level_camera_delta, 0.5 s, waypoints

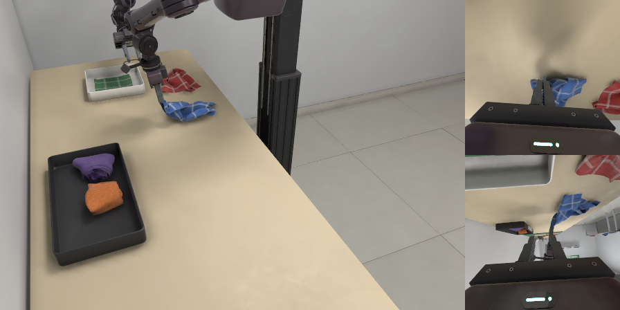R -391 638 1505, 32 50 -81, 93 0 37, 31. L -258 694 1277, 13 99 3, -28 0 96, 2. Base. Camera 803, 0 60 80, 100 0 0

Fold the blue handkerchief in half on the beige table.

R502500493494500498500 L487435490500462500501 B500500500
